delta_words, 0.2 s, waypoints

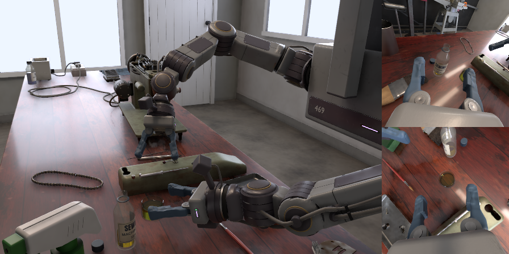R -79 336 738, -7 77 -63, -99 0 11, 72. L -45 343 544, -91 20 35, 36 0 93, 71. Camera 468, 0 34 94, 100 -1 0

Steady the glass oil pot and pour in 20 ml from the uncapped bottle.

done
